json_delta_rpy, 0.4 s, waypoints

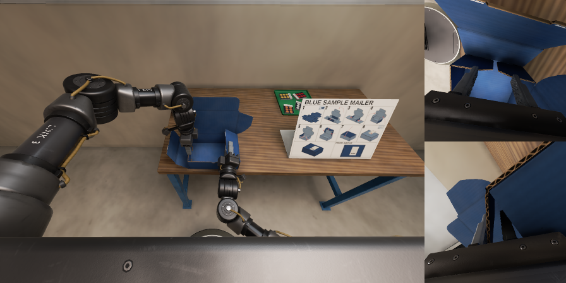R 533 -78 110, 100 -9 -3, 1 39 -92, 20. L 548 108 86, 1 0 -100, 100 -1 0, 65. Base. Head 0 54. Camera 121 0 710, 59 0 -81, 0 -100 0

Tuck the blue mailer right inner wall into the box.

{"right": {"position": {"x": -54.1, "y": 5.4, "z": 0.9}, "rotation": {"roll": 0.0, "pitch": 0.1, "yaw": -0.1}, "grip": 0.18}, "left": {"position": {"x": 0.6, "y": 0.1, "z": -4.9}, "rotation": {"roll": -0.2, "pitch": 0.5, "yaw": -0.1}}, "base": {"forward": 0.1, "left": 0.0, "turn_left": 0.0}, "head": {"pan": -0.1, "tilt": 0.0}}
